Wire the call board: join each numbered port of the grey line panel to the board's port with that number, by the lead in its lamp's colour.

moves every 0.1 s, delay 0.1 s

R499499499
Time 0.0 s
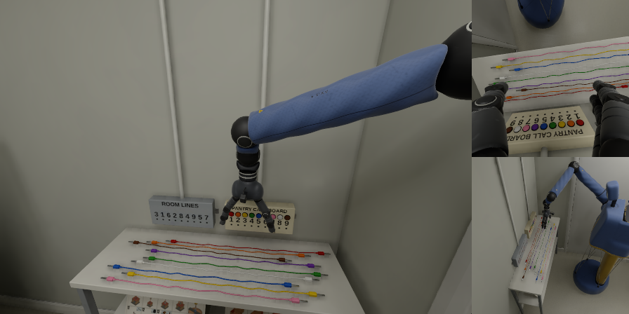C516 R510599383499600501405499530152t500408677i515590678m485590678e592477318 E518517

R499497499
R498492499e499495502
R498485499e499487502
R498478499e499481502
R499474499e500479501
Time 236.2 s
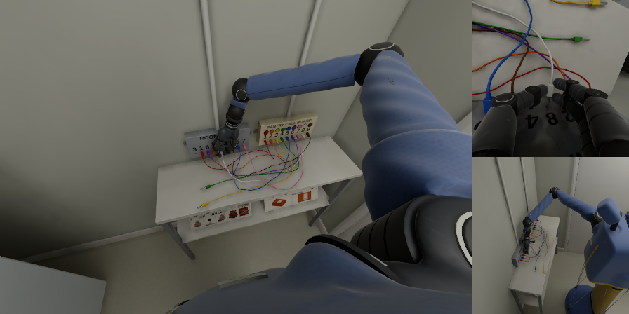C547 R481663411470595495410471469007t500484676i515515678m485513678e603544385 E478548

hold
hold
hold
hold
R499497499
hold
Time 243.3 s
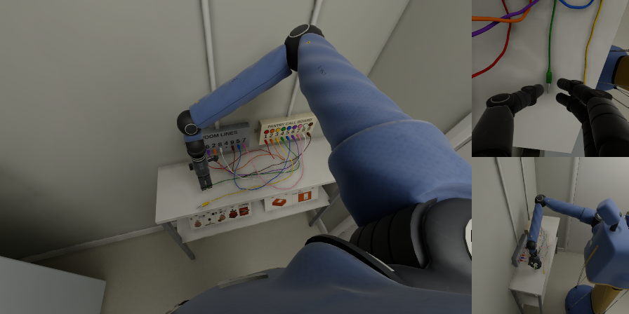C547 R460678373500600500537500407022t500477677i515521678m485522678e549536395 E478548

hold
R500498499
R502502501500499500500t500502499i500498499m500498499
R505508503500498500500t500508497i500494498m500494498
R507513504500497500500t500503499i500497499m500498499
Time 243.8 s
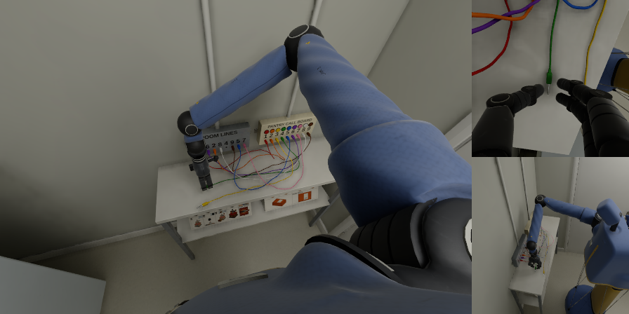C547 R461678374500600500539500408021t500477677i515521678m485521678e549537395 E478548

R505515503500497500500t500508497i500494498m500494498
R503514501t500497502i500502501m500501501
R501513500t500502500i500499500m500499500
R500510499t500495502i500503502m500503502
R499507498t500497501i500502501m500502501
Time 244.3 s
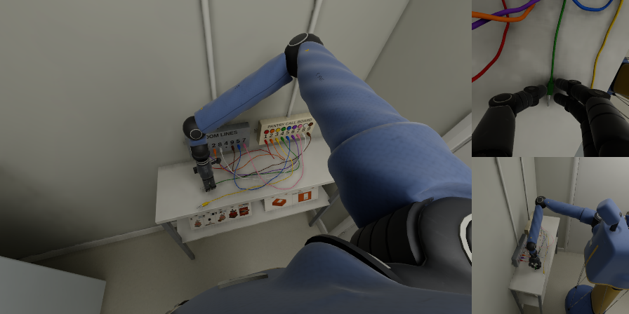C547 R463686375500600500543500410013t500482675i515517677m485517677e550542396 E478548

R499503499
hold
hold
Rt500502501i500496500m500496500
hold
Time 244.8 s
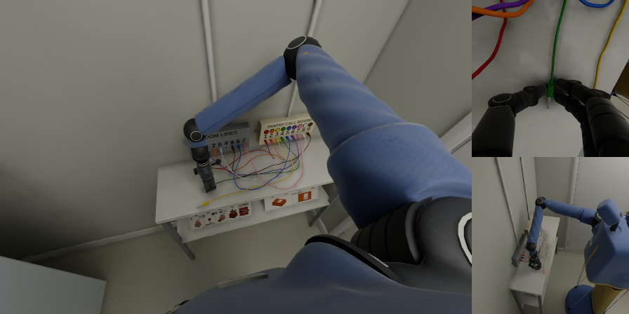C547 R463688376500600500543500410015t500481676i515518678m485519677e550543396 E478548

Rt500503501i500496500
Rt500499500i500501500m500496500
Rt500502499i500497499m500498499
Rt500510496i500491497m500493497
R500502498t500518493i500486495m500488495
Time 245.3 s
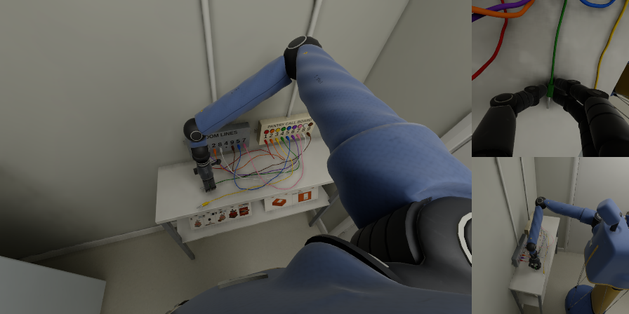C547 R463688376500600500543500410011t500483676i515516678m485515678e550543396 E478548

Rt500519492i500486494m500487495
R500497497i500486494
R501490496i500485494m500487495
R501481497t500515493i500487495m500488495
R502473497t500511495i500490496m500491497e506482499
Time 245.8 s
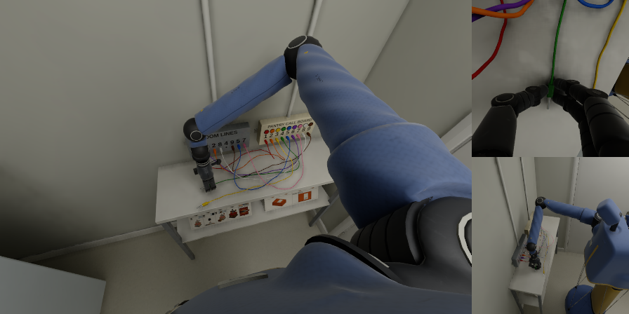C547 R463686375500600500543500410007t500485675i515515677m485514677e550542396 E478548

R502471500500507500500e510482499
R504472504499518501500e519486499
R506474508498525502500
R507475510498528502500t500513495i500489496
R508477510498529501500t500515494i500488496m500489496
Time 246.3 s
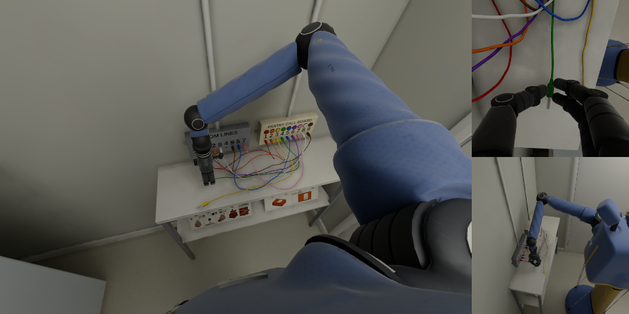C547 R465673377498600499522499403007t500485675i515515677m485514677e558534395 E478548

R508478510499528501500t500517493i500486495m500487495
R509480510499528501500t500517492i500485494m500486494e526496497
R512483510499528501500e527497496
R514486510499528502500e529500495
R517489510498528502500e531503494
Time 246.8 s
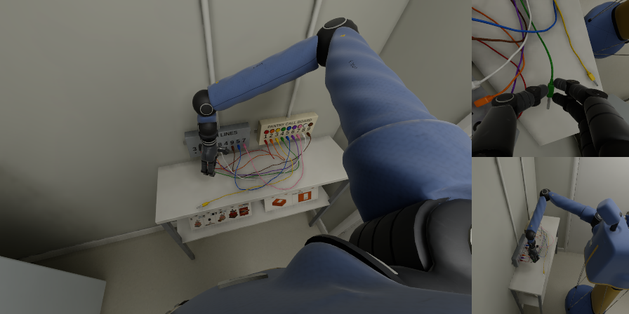C547 R470663383494600498471496404007t500485676i515515678m485514677e571532393 E478548

R520493509498528502500e532505494
R522497508499528501500e533508494
R523499509499528501500e532509493
R524501508498528502500e535510490
R524501509499528502500e533508490
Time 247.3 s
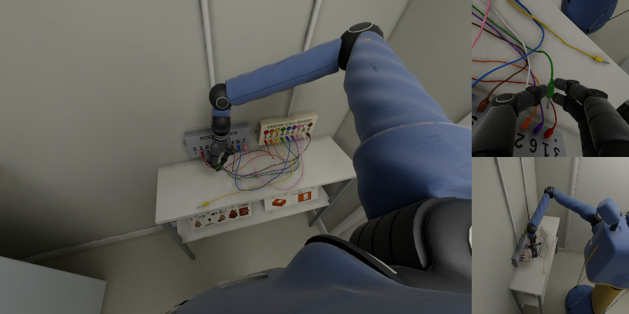C547 R481661388490600499427492432007t500485676i515515678m485514677e587535390 E478548

R525502509499528501500
R521500509499525501500
R517504506499520501500
R509501504500512501500
R503500501500505500500t500515493i500486494m500489495
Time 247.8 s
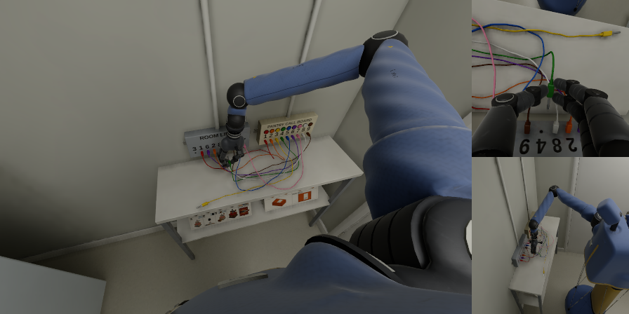C547 R492662393487599502405488472007t500485676i515515678m485514677e602538385 E478548

Rt500511496i500489496m500491497
Rt500511495
hold
R498498503500499500500
R496498512500498500500
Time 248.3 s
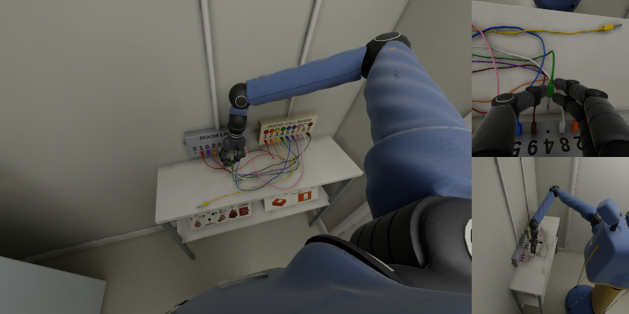C547 R494662394487599502404488476007t500485676i515515678m485514677e603538385 E478548

R494499521500496500500e495500502
R491499529500494501500e492498503
R491499529500494501500
R493498523501497500500
R496500515
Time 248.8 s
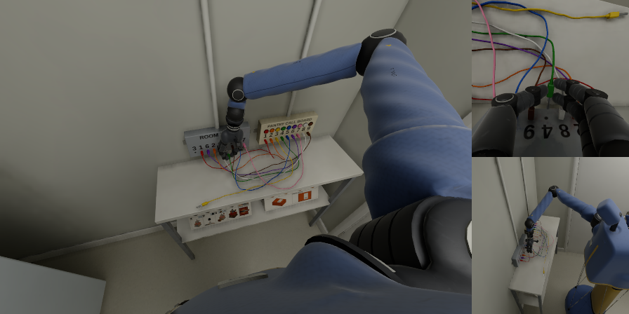C547 R490661406486599500406487469007t500485676i515515678m485514677e599537386 E478548

R497497511
R497498507
R497498505
R498499502
hold
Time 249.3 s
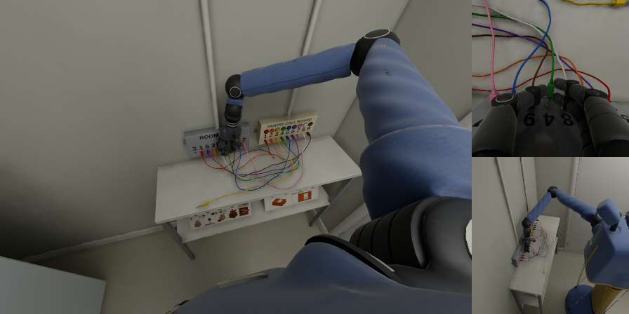C547 R489662412487599501406488468007t500485676i515515678m485514678e597537387 E478548

R499498499
hold
hold
R498497502
R497497506
